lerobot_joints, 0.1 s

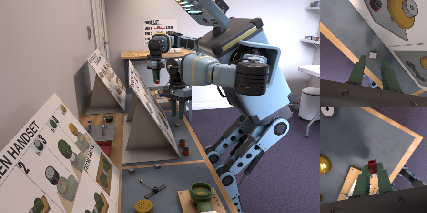R joints 131 59 -96 124 -84 89 -64, 426 -255 65, 0 0 -100, -78 -62 0, 15. L joints 130 70 -96 129 93 -90 97, 398 304 52, 1 0 -100, 60 -80 0, 30. Torso joints 359. Base. Camera 578 1295 460, -10 -93 -34, -99 12 -3
{"right_j1.pos": 130.9, "right_j2.pos": 58.7, "right_j3.pos": -95.9, "right_j4.pos": 123.8, "right_j5.pos": -83.8, "right_j6.pos": 89.4, "right_j7.pos": -63.6, "right_grip.pos": 14, "left_j1.pos": 129.7, "left_j2.pos": 69.6, "left_j3.pos": -96.3, "left_j4.pos": 129.4, "left_j5.pos": 93.3, "left_j6.pos": -89.6, "left_j7.pos": 96.7, "left_grip.pos": 27, "t1.pos": 358.7, "forward.pos": 0.0, "left.pos": 0.0, "turn_left.pos": 0.0}

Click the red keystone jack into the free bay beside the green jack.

{"right_j1.pos": 135.4, "right_j2.pos": 56.8, "right_j3.pos": -96.6, "right_j4.pos": 123.6, "right_j5.pos": -80.2, "right_j6.pos": 90.2, "right_j7.pos": -40.1, "right_grip.pos": 0, "left_j1.pos": 130.3, "left_j2.pos": 69.7, "left_j3.pos": -95.9, "left_j4.pos": 129.5, "left_j5.pos": 93.9, "left_j6.pos": -90.1, "left_j7.pos": 96.8, "left_grip.pos": 27, "t1.pos": 355.0, "forward.pos": 0.0, "left.pos": 0.0, "turn_left.pos": 0.0}
